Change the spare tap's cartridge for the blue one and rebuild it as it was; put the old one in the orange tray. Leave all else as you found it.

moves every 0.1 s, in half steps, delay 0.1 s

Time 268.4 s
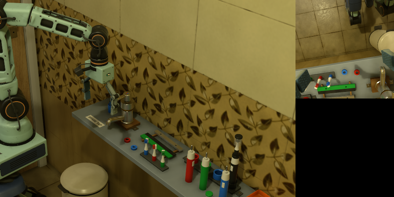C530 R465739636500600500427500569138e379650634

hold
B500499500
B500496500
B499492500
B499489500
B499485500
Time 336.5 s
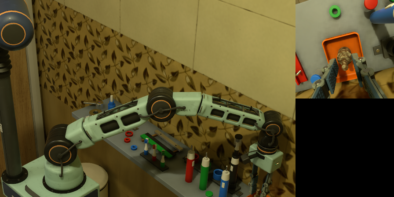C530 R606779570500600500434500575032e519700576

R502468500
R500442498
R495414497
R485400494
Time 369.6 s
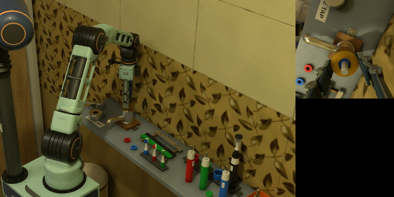C530 R488769702500600501528500596052e458668626

R500500498498594498500
R500500498498572498500
R500500500498540500500
hold
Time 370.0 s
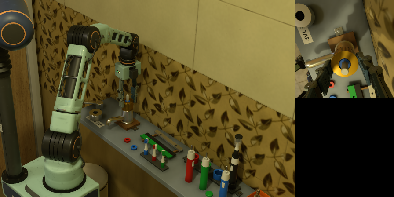C530 R488769702500600501580499560052e453668627

hold
R500502500498498500514
R500504500498496500500
R500504500498490502500
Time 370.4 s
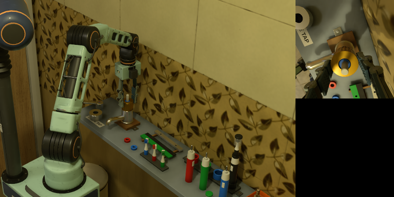C530 R488769702501600500580499560057e453668628

R500500500500478502500
R500500500500446500500
R500500500500410500500
R500500500502390500500
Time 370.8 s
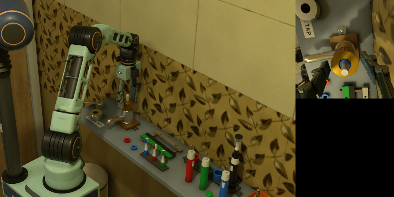C530 R488770702500600500559500581066e454668628

R500498500502388500500
R498498500500384500500
R500500500500384500500
R500500500500386502500
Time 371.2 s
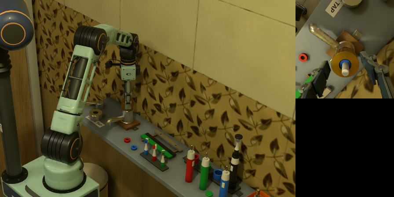C530 R488770702500600500467500594066e460668625

R500500500500386502500
R500500500502384500500
R500500500502384500500
R498498500500384500500
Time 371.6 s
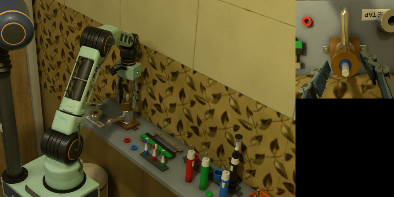C530 R488770702500600500412500547066e464668624

R498500500500384500500
R500500502502386500500
R500500500502386500500e533508489
R500500500500384500500
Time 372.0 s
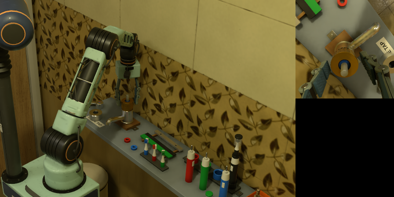C530 R488770702500600500407500463066e469669622

R500500500500384500500
R500498500500386500500
R500498500502386500500
R500500500502406502500
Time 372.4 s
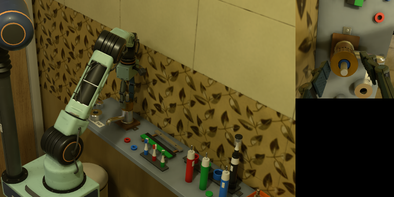C530 R488769702500600500468500405066e475671620

R500500500500432500472
R500500502500462500500
hold
R500500500500506500500
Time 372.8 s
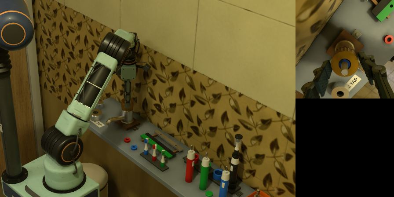C530 R488770702500600500510500401053e479673619

R500500500500522500500
R500500500500556500500
R500500500500590500500
R500500500498606500500
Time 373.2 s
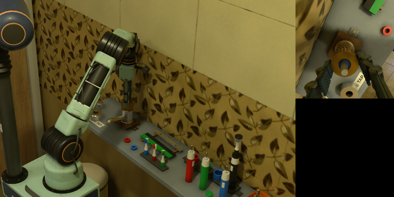C530 R488769702500600500481500402052e478672619

R500502500498614500500
R500502498498616500500
R500502498498618500500
R500502498496616501500
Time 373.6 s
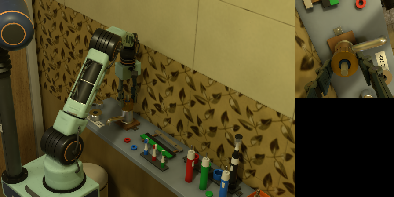C530 R488769702500600501409501459052e470669621

R500502498496616503500
R500502498498616502500
R500500498498618502500
R500500498498618502500
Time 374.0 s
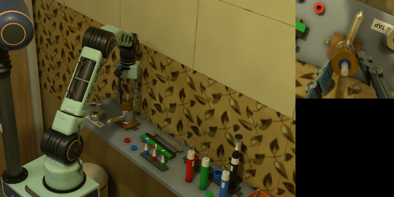C530 R488769702501600500410500543052e464668623

R500500498498616502500
R500500498498614502500
R500500498498616500500
R500500498500618500500
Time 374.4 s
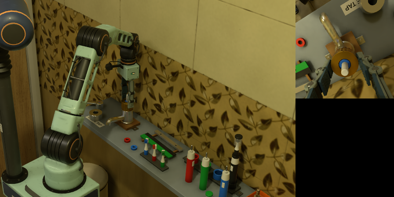C530 R488769702500600500464500593052e461668625

R500500498498616500500
R500500498498616500500
R500500498498614500500
R500500498498594498500
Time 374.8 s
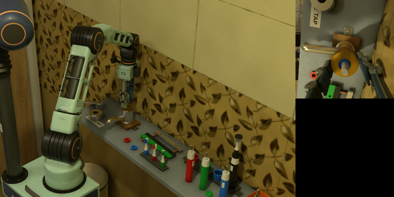C530 R488769702500600501547499588052e456668626

R502500498498572500500
R502500498498540500500
hold
hold
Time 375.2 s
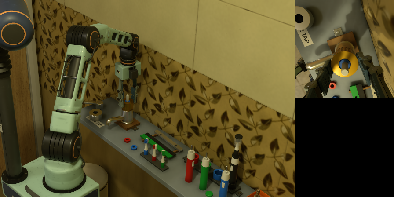C530 R488769702500600501581499559052e453668628

hold
R502502498498498500514e510502501
R502504498498496500500
R502504498498490500500
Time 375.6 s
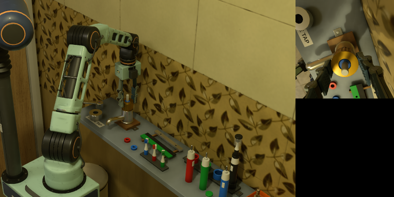C530 R488769702500600501581499559054e453668627

R498502500500478500500
R498500502500444500500
R500500500500410500500
R500500500500392500500
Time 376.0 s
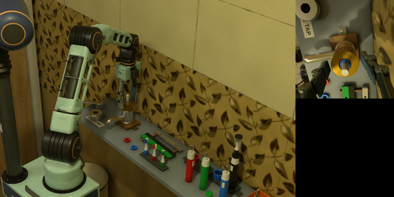C530 R488770702500600500560500580066e455668627

R500498500500384502500
R500498502500384502500
R500500502502384500500
R498500500502384500500
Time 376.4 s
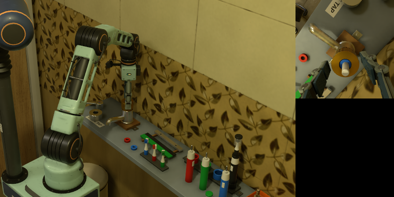C530 R488770702500600500467500595066e461668625

R500500498500386500500
R500500500500384500500
R500500502502386502500
R500498500502384502500
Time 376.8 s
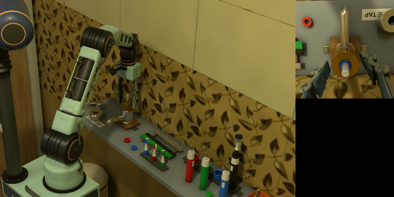C530 R488770702500600500411500546066e464669624

R500500500500386500500
R498500500500384500500
R500500502502386500500
R500500500502384500500
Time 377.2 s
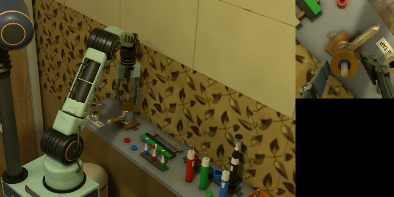C530 R488770702500600500412500453066e471670621

R498500500502384500500
R498498500500386500500
R500498500500390500500
R500500500502406500500
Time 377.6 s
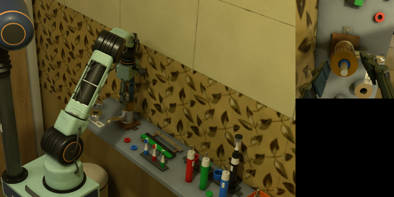C530 R488770702500600500478500402066e476672620

R502500500502432500472
R500500500500462500500
hold
R500500500500506500500
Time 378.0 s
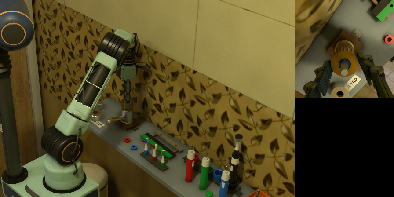C530 R488770702500600500510500401052e479672619

R500500500500520500500
R500500500500556500500
R500500500500590500500
R500500500498610500500
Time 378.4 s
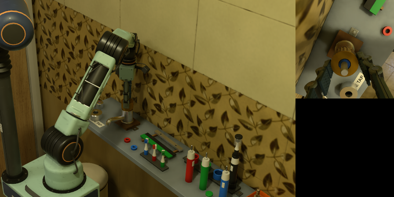C530 R488770702500600500481500402052e477672619

R500500498498614500500
R500500498498614500500
R500500498498616500500
R500500498496614501500
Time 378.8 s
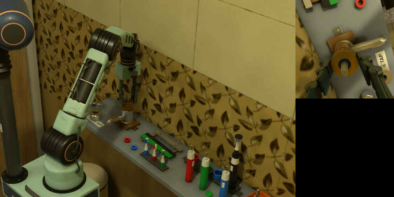C530 R488770702500600501413501450052e471670621

R500500498496614503500e483498511
R500500498498618502500
R500500498498616502500
R500500498498616502500
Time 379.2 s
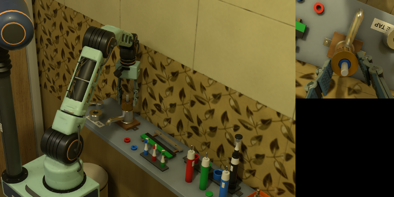C530 R488770703501600501406501533051e466668623

R499500496498616502500
R499500496498616502500
R500500498498614502500
R500500498498616500500
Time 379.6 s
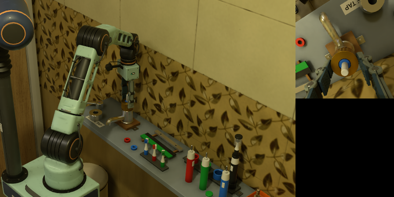C530 R488770702500600500464500593051e461668625

R500500498500616500500
R500500498498618500500
R500500498498614500500
R500500498498594498500
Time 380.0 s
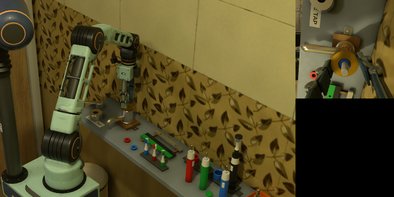C530 R488769702500600501557500582051e455668627

R500500498498570498500
R500500498498538500500
hold
hold
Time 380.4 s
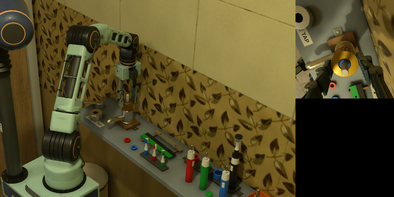C530 R488769702500600501581499559051e453668628

R500502498498500500514
R500504498498498500500
R500504500498490502500
R500502502500478502500
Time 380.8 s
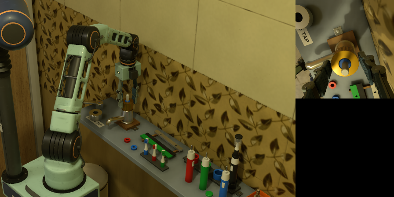C530 R488770702500600500579500562066e453669628

R500500500502444500500
R500498500502410500500
R500498500500392500500
R500500500500386500500
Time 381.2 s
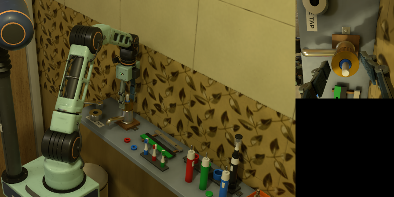C530 R488770702500600500542500591066e455668627

R500500500500384500500
R500500500502384500500
R500500502502384502500
R500500500500384502500
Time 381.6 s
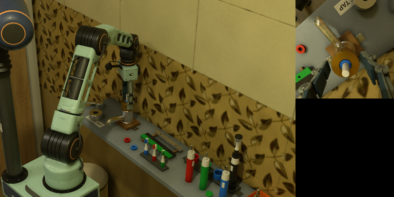C530 R488770702500600500458500591066e460668625

R500500500500384500500e531504489
R498500500502384500500
R500498500502384500500
R500498500500384500500
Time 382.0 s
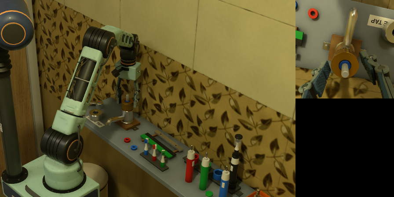C530 R488770702500600500404500527066e466669623

R500500500500384500500
R500500502502386500500
R500500500502384500500
R500500500500384500500
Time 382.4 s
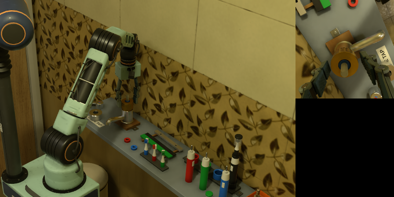C530 R488770702500600500418500443066e471670621

R500500500500386500500
R500500500502390500500
R498500500502408500500
R498498500500430500472
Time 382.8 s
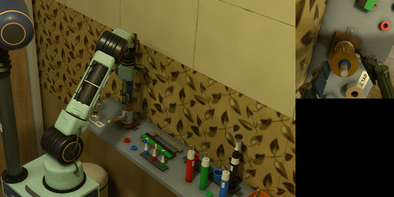C530 R488770702500600500486500401066e477671619

R500500500500462500500
hold
R500500500500506500500
R500500500500522500500
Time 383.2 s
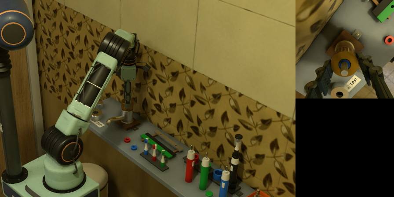C530 R488770702500600500510500401052e479672619

R500500500498556500500
R500500500498590500500
R500500500498608500500
R500500498498614500500
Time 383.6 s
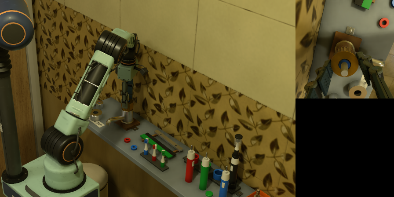C530 R488770702500600500462500408051e476671620

R500500498498616500500
R500500498498614500500
R500500498496614501500
R500500498496614503500
